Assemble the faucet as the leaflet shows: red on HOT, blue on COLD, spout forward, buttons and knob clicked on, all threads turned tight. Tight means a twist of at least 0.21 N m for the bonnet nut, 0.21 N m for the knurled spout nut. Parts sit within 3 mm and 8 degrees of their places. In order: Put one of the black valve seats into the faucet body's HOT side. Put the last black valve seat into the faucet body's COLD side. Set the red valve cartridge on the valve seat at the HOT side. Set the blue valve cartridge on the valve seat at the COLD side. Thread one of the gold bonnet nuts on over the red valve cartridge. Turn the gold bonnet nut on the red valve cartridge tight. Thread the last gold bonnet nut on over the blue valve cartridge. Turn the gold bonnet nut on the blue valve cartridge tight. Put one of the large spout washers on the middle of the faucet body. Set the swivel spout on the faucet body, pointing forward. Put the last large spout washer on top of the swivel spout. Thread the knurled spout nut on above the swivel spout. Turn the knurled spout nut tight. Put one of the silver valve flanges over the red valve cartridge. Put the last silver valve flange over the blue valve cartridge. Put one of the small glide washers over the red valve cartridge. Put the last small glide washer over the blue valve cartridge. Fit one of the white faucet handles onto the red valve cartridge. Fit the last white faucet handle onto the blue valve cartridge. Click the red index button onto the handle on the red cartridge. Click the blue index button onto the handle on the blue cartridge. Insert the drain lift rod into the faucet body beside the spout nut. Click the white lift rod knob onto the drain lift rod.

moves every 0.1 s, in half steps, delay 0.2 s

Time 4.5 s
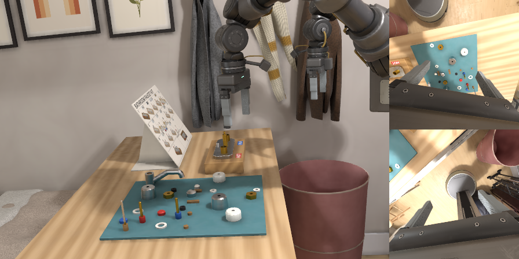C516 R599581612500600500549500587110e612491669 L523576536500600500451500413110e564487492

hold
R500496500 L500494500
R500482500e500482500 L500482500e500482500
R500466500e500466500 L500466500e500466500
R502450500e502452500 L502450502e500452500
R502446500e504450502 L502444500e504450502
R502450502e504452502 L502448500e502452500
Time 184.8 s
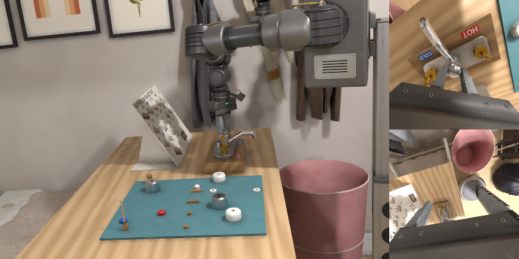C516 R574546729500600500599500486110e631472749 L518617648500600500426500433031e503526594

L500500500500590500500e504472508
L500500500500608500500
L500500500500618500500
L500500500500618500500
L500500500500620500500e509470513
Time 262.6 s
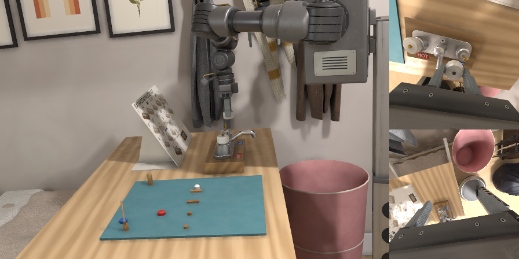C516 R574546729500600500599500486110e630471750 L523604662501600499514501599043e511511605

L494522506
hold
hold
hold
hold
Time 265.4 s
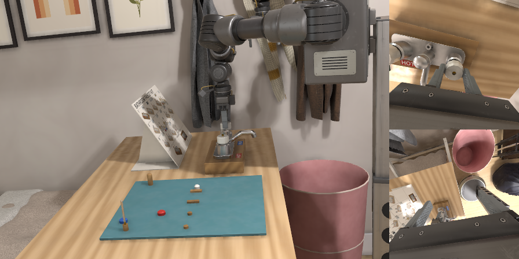C516 R574546729500600500599500486110e630471750 L521616667500600500514500599043e517520612

L500508500
hold
hold
hold
L500500500
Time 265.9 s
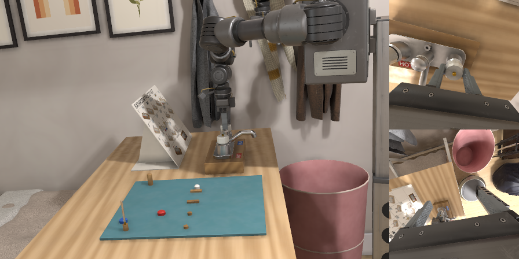C516 R574546729500600500599500486110e630471750 L521618667500600500514500599043e517522612

hold
hold
hold
hold
L500500500500500500510
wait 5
L500474498
L500448496
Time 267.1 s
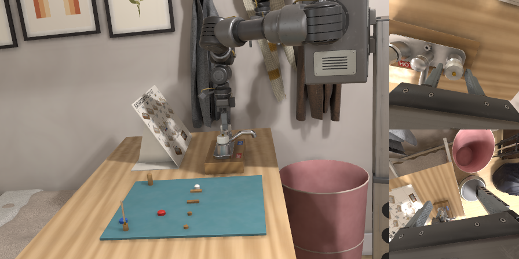C516 R574546729500600500599500486110e630471750 L521618667500600500514500599053e517522612

L493434484
L484440461
L464462424
L450488391500500500482
L441510373
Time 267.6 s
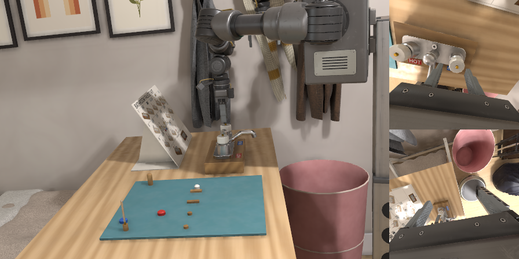C516 R574546729500600500599500486110e630471750 L519606662500600500514500599053e510513604

L439522367e436500381
L439526367
L441526371
L443526371
L441528369
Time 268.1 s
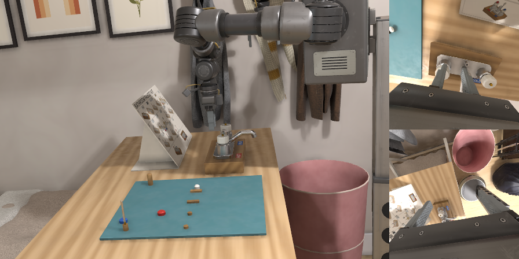C516 R573546728500600500599500486110e630471750 L505609634500600500514500599035e497512580

L441528371e482504381
L439528369
L439526371
L441528371
L443528371
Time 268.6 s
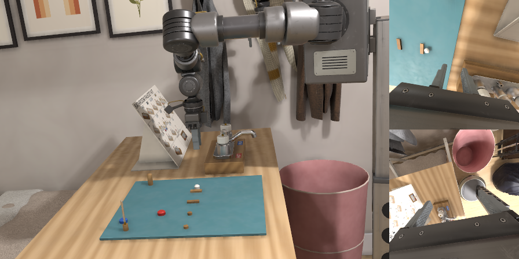C516 R573546729500600500599500486110e630471750 L491616602500600500514500599035e490514550

L443528371
L439526369
L439528371e525520411
L442532375
L448536383
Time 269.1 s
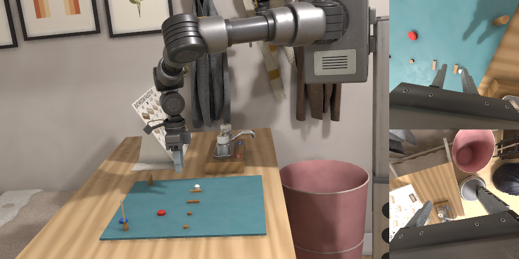C516 R574546729500600500599500486110e630471750 L474623566500600500514500599035e495519518

L457542406
L466546428
L478546457
L489536479
L498522494
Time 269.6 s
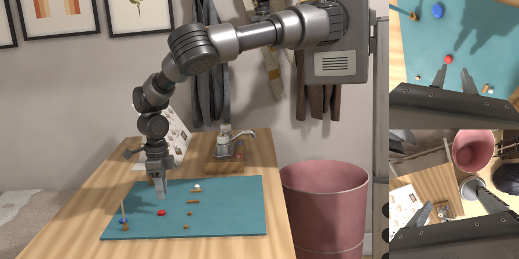C516 R574546728500600500599500486110e631471750 L464633543500600500514500599035e498524509

hold
hold
hold
hold
hold
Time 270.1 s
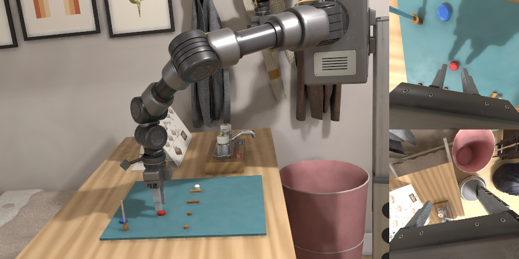C516 R574546729500600500599500486110e631471750 L462638540500600500514500599035e498528510

hold
L500508500
L502518500
L502524500
L500522500
L500516500
L500510500
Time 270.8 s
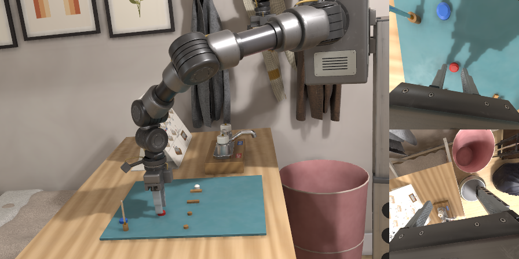C516 R574546729500600500599500486110e630471750 L463641540500600500514500599035e498530511

L502506500
hold
L500500500
L500500500500500500478
hold
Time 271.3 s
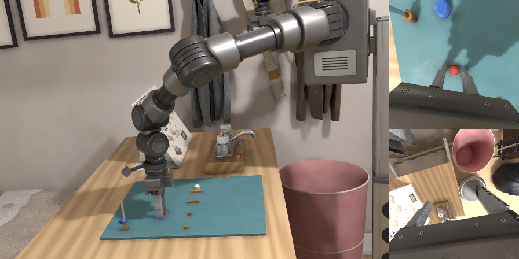C516 R574546729500600500599500486110e631471750 L463643540500600500514500599035e498531511

hold
hold
hold
hold
L504478506
L511458521
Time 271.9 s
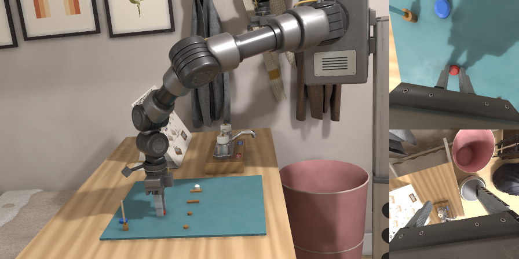C516 R574546729500600500599500486110e631471750 L463643540500600500514500599023e498531511

L529444552
L550446581e491464516
L563448603e486468531
L566454612e482478547
L568460616e479482561
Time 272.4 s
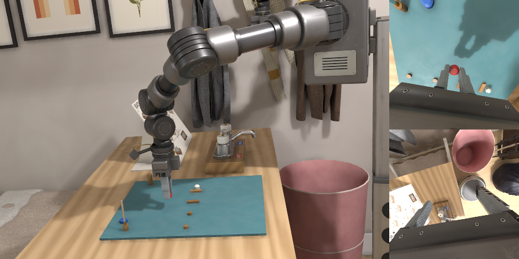C516 R574546728500600500599500486110e630471750 L471631554499600500514500599023e497524513

L570462616
L568460616
L570460616
L570460616
L570460616e488480608
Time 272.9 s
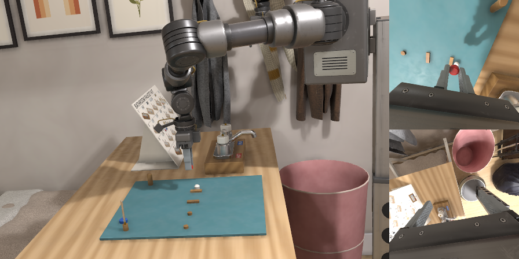C516 R573546729500600500599499486110e630471750 L486622580500600500514500599023e492521527

L568460616e496476614
L568460616e502478616
L568464612e510484615
L563468605e516486609
L555478591e519490595
